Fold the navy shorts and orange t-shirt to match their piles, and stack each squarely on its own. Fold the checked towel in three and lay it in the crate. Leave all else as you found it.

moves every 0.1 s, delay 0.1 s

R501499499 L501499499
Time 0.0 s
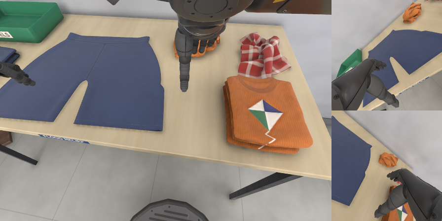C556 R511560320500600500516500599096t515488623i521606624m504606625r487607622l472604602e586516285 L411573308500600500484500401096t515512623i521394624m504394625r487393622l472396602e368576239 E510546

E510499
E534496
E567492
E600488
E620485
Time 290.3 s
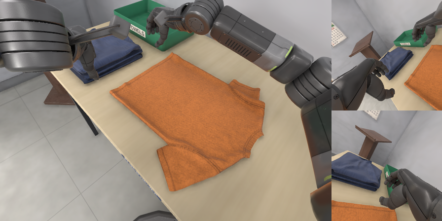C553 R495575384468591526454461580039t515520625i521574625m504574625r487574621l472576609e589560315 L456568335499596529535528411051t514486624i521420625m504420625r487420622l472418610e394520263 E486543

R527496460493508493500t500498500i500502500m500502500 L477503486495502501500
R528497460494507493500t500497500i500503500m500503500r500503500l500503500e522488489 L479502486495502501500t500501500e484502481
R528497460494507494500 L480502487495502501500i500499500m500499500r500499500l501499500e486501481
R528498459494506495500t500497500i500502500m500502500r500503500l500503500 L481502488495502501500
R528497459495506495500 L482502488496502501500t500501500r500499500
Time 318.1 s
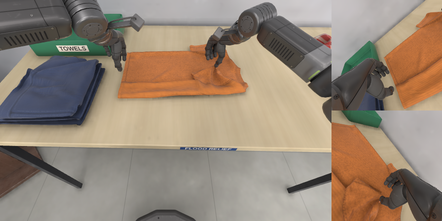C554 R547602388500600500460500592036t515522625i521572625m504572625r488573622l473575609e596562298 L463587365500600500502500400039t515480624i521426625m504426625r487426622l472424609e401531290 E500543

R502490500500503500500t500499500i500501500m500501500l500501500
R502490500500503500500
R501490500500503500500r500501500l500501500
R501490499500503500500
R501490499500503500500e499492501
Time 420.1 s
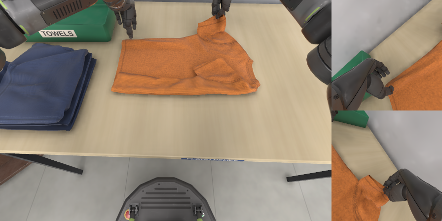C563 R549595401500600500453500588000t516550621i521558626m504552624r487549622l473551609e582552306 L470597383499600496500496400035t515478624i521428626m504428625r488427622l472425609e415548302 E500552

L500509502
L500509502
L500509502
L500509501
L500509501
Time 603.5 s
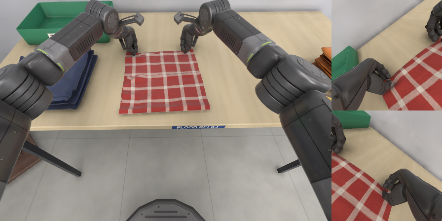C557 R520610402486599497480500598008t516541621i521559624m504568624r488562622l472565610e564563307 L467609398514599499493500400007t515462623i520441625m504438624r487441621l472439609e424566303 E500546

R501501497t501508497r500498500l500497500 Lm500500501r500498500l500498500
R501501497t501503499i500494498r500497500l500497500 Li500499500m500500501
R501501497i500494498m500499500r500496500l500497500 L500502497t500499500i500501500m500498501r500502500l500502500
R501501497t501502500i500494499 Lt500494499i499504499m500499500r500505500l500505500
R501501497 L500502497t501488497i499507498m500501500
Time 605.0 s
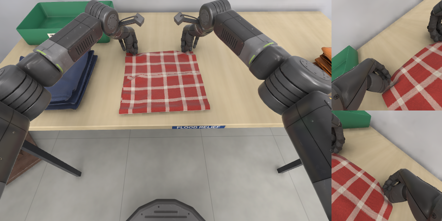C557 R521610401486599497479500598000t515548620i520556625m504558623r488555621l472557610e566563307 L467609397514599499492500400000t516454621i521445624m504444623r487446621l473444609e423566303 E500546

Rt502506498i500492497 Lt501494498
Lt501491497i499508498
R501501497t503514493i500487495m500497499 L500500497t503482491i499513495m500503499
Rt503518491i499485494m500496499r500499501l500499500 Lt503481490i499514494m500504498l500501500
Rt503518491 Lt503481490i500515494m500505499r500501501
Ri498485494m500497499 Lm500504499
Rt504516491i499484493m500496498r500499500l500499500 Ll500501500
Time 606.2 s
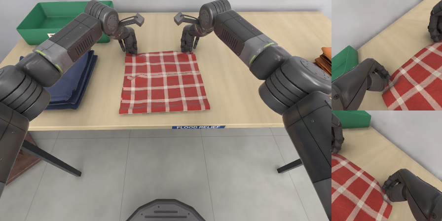C557 R521610401486599497479500598000t514551619i522555625m504556623r488552621l472555610e566563307 L467609397514599498492499400000t513449620i519445625m504445624r487449622l472446609e423567303 E500546

R501501498
Lt504483491
Li496513494
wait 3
R500499499500500500500 L500499499
hold
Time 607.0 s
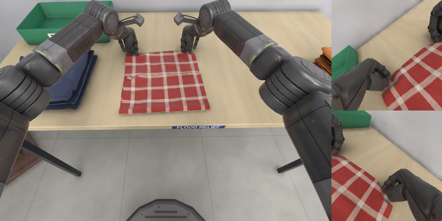C557 R521610401486599497479500598000t514551620i522555625m504556623r488552621l472554610e566563307 L467609397514599498493499400000t514448620i523448625m504445624r487449621l472447609e423567303 E500546

hold
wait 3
R501496497 L500497498l500501500
R500494497 L500494498
R500492497 L500492498
R500491497 L501492497
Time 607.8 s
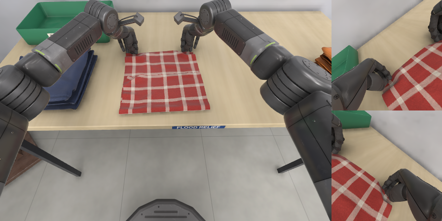C557 R521609400486599497479500598000t514551620i522555625m504556623r488552622l472554610e567563307 L467608397514599498493499400000t514448620i523448625m504445624r487450621l472448609e423566302 E500546

R501492497t501493505i499496500m500499502r500495500l501495500 L501493497
R500492497 L501492498
R500492497i499495500m500498502 L500493498
R500492498t501501501i500493498m500496500 L500493497
R500495498i500493498m500495500
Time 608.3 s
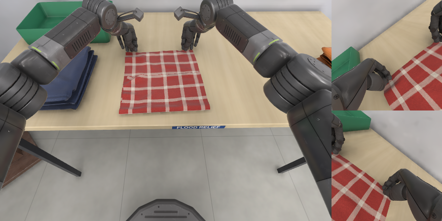C557 R521605400486599497479500598000t514545624i521554626m504555625r488547622l473550610e568562307 L467605396514599498493499400000t514448620i523448625m504445624r487450621l472448609e422565302 E500546

Rt502502499i499496499m500499500r500504500l500504500
Ri499496499 Lt504486493i497512495m500505498l500499500
Ri499496499m501498499 L501499499t502494497i498507497m500502499
Lt501503500i499503499m499500500
Rt501503499 Lt501509502i499500500m500498501
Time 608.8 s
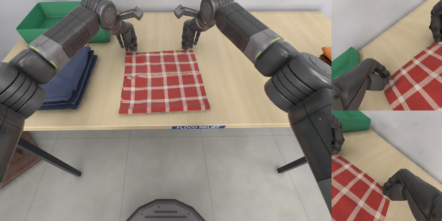C557 R520604400486599497479500598000t514544624i521553626m504553626r488551622l473553610e568561307 L467604396514599498493499400000t514448620i523447625m504445624r487450621l472448609e422565302 E500546

Lt501508502i499500501
hold
hold
Lt500507502i500502500m500501501
Rt501503499 Lt500503502m500504501
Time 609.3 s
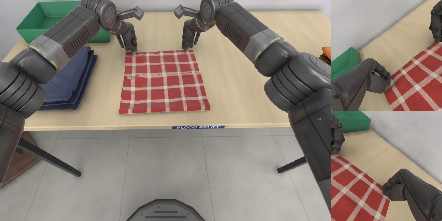C557 R520604400486599497479500598000t514543624i521552626m504552625r488551622l473553610e568561307 L467604396514599498493499400000t514457622i522447626m504443625r487450621l472447609e422565302 E500546

Ri500497499 Lm500505500
Lm500505500
Rt501503499 Lt501497500m500503499
Lt502494498i499505498m500502499
Rt501503499 Lt503483493i498511495m500505497
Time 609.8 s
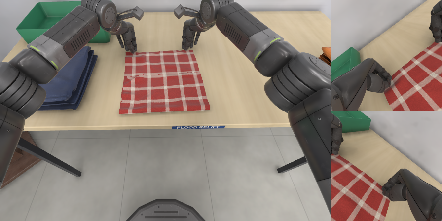C557 R520604400486599497479500598000t514543624i522551626m504552625r488551622l473553610e568561307 L467604396514599498493499400000t514459624i522448626m504449626r487450621l472447609e422565302 E500546

Lt504473487i498517492m501508496
Ri500499500 Lt503483493i498511495m501505498
Lt502493497i501506498m500502499
Lt502502500i503502500m499500500
Lt501502500i502502500
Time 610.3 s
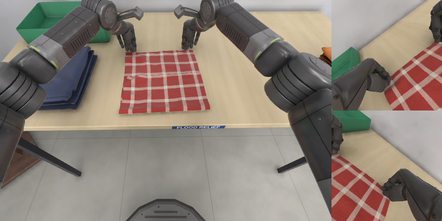C557 R520604400486599497479500598000t514543624i522552626m504552625r488551622l473553610e568561307 L467604396514599498493499400000t514456623i522449626m504450625r487450621l472447609e422565302 E500546

Rt501503499
hold
Ri499497499 Lm501500500
Rt501503499
hold
hold
Lt501499500
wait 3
Lt501498499i499502499
hold
hold
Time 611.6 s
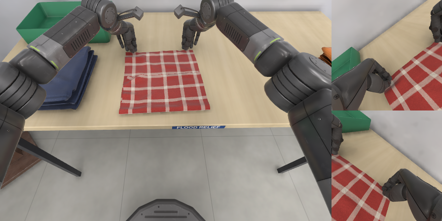C557 R520604400486599497479500598000t514543624i521552626m504552625r488551622l473553610e568561307 L467604396514599498493499400000t514459623i522450626m504450625r487450621l472447609e422565302 E500546

hold
Ri500498499
hold
Lt501497499
Ri500497499 Li501499500
R501498498i500498499 Lt501498500i501498501r500499500
R500498497501500499500t501499500i500500499m500501500r500502500l500502500 L500498498501500502500t501500500i501495501m500498500r500497500l500497500
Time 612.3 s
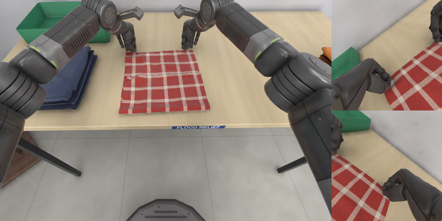C557 R520604400486599497479500598000t514543624i522552626m504552625r488551622l473553610e568561307 L467604396514599498493499400000t513460623i521452625m504450625r487450621l472447609e422565302 E500546

R500497496501500498500t500495500i500504500m500503500r500504500l500504500 L500497497501501503500t501504500i500492501m500495500r500494500l500495500
R500497496502499497500t500490500i501508500m500507500r500507500l499508500 L501497496501501503500t501508500i501489501m500494499r500492500l500492500
R500497496502499497500t500494500i500504500m500504500r500505500l500504500 L501497496501501502500t501504501i500492501m500495500r500495500l500495500
R500497496501499497500t501491500i499508500m500508500r500508500l501506500 L500497497502501502500t500507501i500494499m500492501r500493500l500493500
R500497496501500497500t501496500i499503500m500504500r500504500l500504500 L500497497502500503500t500503501i499495499m500495501r500496500l500496500
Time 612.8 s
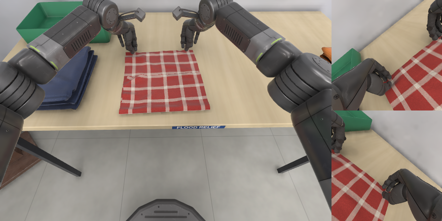C557 R520604399490599499479499598007t514536624i523558626m504557625r488557622l472559610e570561307 L467603395510599499491500400007t514465623i522443627m504444624r487442621l472440609e421564302 E500546

R500497497501500497500t501493500i499507500m500508500r500508500l500507500 L501497497501500503500t500506500i500492499m500492500r500493500l500493500
R499498496501499498500t500497500i499503500m500503500r500504500l499504500 L501497497501501503500t501502501i499495500m500497500r500497500l500497500
R499497496502499498500t500494500i499506500m500507500r500507500l500507500 L501497497501501503500t501506500i500493500m500493500r500494500l500493500
R500497496502499497500t500497500i500503500m500503500r500503500l500504500 L500497496501501503500t501503500i500497500m500497500r500497500l501497500
R500497496501499497500t500494500i500506500m500506500r500506500l500507500 L500497496501501503500t500506500i500494500m500493500r500493500l501493500
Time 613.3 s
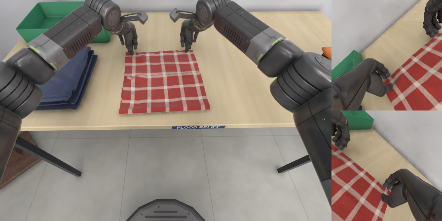C557 R520603397494600501477498597021t515529624i521565626m504565625r488565622l472567610e571561307 L467603394505600502490502401021t515471625i521435626m504435625r487435621l472433609e420564302 E500546

R500497497501500497500t500497500i500503500m500503500r500503500l500503500 L500497497501501503500t500502500i500498500m500498500r500498500l500498500
R500497497502500498500t500493500i500506500m500506500r500506500l500506500 L501497497501500502500t500506500i500494500m500494500r500494500l500494500
R500497497501500498500 L501497497501500502500t500505500
R500498497i500504500
hold
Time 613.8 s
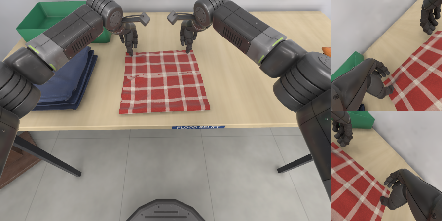C557 R521602397499600503477496597036t515521624i521572626m504572625r488573622l472575610e572560306 L467602393500600503489503401035t515478624i521428625m504428625r487427621l473425609e419563302 E500546

hold
hold
R501505499 L500505498
R502512500 L500511498
R501516500 L499514499
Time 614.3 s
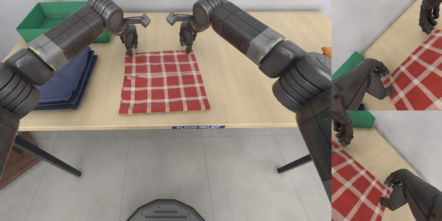C557 R520603397500600503477497597039t515520624i521574626m504574625r488574622l472576610e572561307 L467604393500600503489503401038t515480624i521427625m504426625r487426621l473424609e419564302 E500546

R500514500 L500512499
R500510500 L500510498
R501507499 L501506498
R501503498 L500503499
R501502498 L500503499
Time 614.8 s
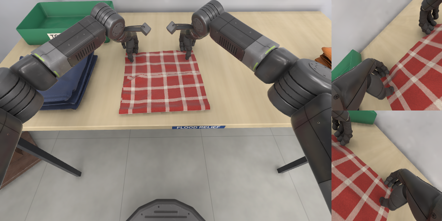C557 R521609397500600503477497597039t515520624i521574626m504574625r488574622l472576610e571564306 L467609393500600504489504401038t514480624i521427625m504426625r487426621l473424609e419567301 E500546

Rt500500501
Rt500499501
Lt501501500
hold
Rt500501500i500498500m500498500r500498500l500499500 Lt501498500i500502500m500502500r500502500l500502500
Rt501504500i500497500m500499500r500494500l500494500 Lt501495500i500503500m500501500r500506500l500506500
Rt501509498i500495499m500498499 Lt501489499i500505499m500502499
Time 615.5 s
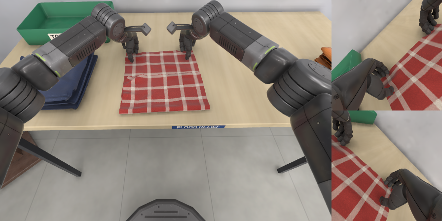C557 R521609397500600503477497597038t515521624i521574626m504573625r488574622l472576610e571564307 L467609393500600503489503401038t514480624i521427625m504427625r487426621l473424609e420567302 E500546

R500503499t501513498i500494499m500497499r500495500 Lt502484497i499507498m500503499
Rt501513497i500494498m500496499l500497500 L500503499t502484497i499507498m500504499r500503500l500503500
R500502498t501513497i500493498m500496499r500498500 L500502498t502488497i500506499m500505499r500503500
Rt501508498i500495499m500496500r500498500l500497500 Lt500495499r500503500l500503500
R501500498t500502500i500497500r500497500 Lt500501501m500502501r500503500l500503500
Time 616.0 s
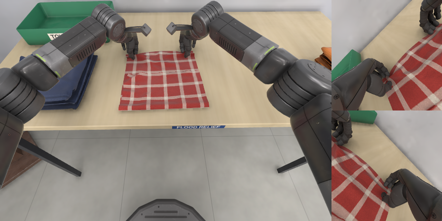C557 R520610397500600503477497597015t516536621i521564623m504568624r488567622l472569610e571565306 L467609393500600504489504401013t516462621i521436624m504432624r487434621l472431609e419567301 E500546

Rt500496502i500500501m500499501l500497500 Lt499505502i500500501r500503500l500503500
Rt499495502i500501501r500497500l500497500 Lt499506502i500499501l500503500
Rt499495502 Lr500502500
Rt499495502i500502501r500499500l500500499 L499501498t500504501i500498501r500500501l500501500
R501501498t499493502m500499501r500502500l500503500 Lt500505502m500501501r500497500l500497500
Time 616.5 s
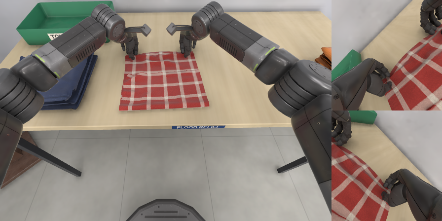C557 R520610397499600504477496597015t516535622i521564624m504567624r488563622l472565610e571565306 L467609393500600504489504401016t515466623i521437624m504433625r487437621l472436609e419567301 E500546

Rt500497501m500501500r500499500l500499500 L500501497t500501501m499500500r500501500l500501500
R501501497t500503500i500498500m500499500 Lt500496500i500502500m500501500
Rt500505499i500497499 Lt500495499m500502499r500504500l500503500
Rt500503500 Lt500498500m500501500
Ri500499500m500499500r500499500l500499500 L499502499i500501500m500501500r500502500l500502500
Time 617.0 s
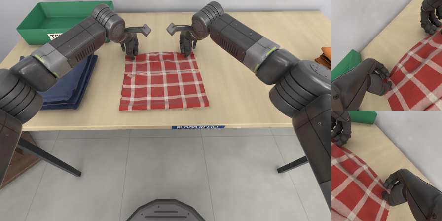C557 R520610396500600503477497597012t515538622i521562624m504566625r488562622l472564609e572565306 L467609393500600504489504401013t515464623i521437625m504435625r487439622l472437609e419567301 E500546

Rt500503499i500498500m500498500 L499502498t500497499i500502499m500502500
Rt501507498i500496499m500497499r500499500l500499500 Li500503499r500501500
Rt501506498r500498500l500499500
Rt500503500m500498500 Li500501500
Rt500499500i500499500l500499500 L499501498
R500500498t500498501i500500501 Lt500500501
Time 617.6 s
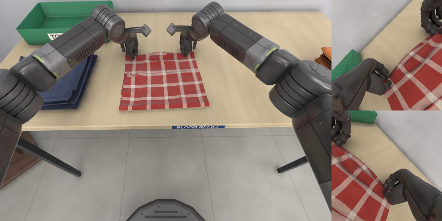C557 R521610396500600503477497597004t516542622i521560624m504562624r488560622l472562609e572565306 L467609392500600504489504401008t515461622i521439624m504437624r487441622l472438609e419567301 E500546

Rt500497501r500499500l501498500 Ll500501500
Rt499496502i500501501m500501501 Lt500501500r500501500
Rt499496502r500499500 Lt500502500
Rt499496501r500499500l500499500 Lt500503501i500500501l500501500
Rm500500501r500498500l500499500 Lr500501500
Lt500502501
Rt500497501 Li500499500
Lr500501500l500501500
Rt500499501 Lt500501500i500499500m500501500
Rt500501500i500499500 Lt500496499i500502500m500502500
R501502498t500502500m500499500 Lt501493498i500504499m500503500
